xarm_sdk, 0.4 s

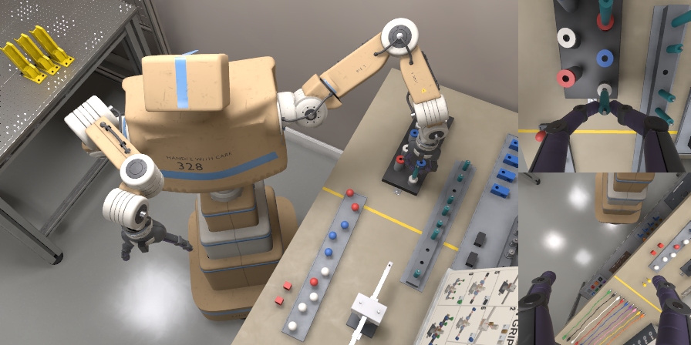R 388 -131 1257, 0 0 -100, 0 100 0, 126, tips 0 -74 146, 0 74 147. L 118 604 961, 0 0 -100, 56 83 0, 8, tips 0 13 145, 0 -12 146. Base. Camera 851 145 2365, -50 -1 -87, 12 99 -8
right.set_servo_cartesian([387.5, -131.1, 1257.2, -179.9, -0.1, 180.0])
right.set_gripper_position(850)
right.move_thumb(0.0, -74.4, 146.1)
right.move_index(0.0, 73.6, 146.7)
left.set_servo_cartesian([117.7, 603.5, 961.1, 180.0, 0.2, 145.7])
left.set_gripper_position(56)
left.move_thumb(0.0, 12.7, 145.2)
left.move_index(0.0, -12.1, 146.2)
base.move(0.0, 0.0, 0.0)

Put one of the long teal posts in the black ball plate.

right.set_servo_cartesian([387.5, -131.0, 1257.1, -179.9, -0.1, 180.0])
left.set_servo_cartesian([117.6, 604.4, 952.7, 179.9, 0.1, 145.7])
left.set_gripper_position(0)
left.move_thumb(0.0, -6.5, 135.4)
left.move_index(0.0, 18.7, 129.3)
